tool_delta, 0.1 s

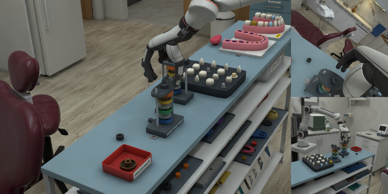R 33 611 1305, -1 100 0, -84 -1 55, 69, tips 21 21 177, 34 111 178, 9 112 178, -15 58 86, -31 57 78. Base. Camera 802, -2 46 89, 100 5 0

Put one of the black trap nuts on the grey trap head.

R514510463501499497501t500499500i500500500m500500500r500499507l502499505 B500500500
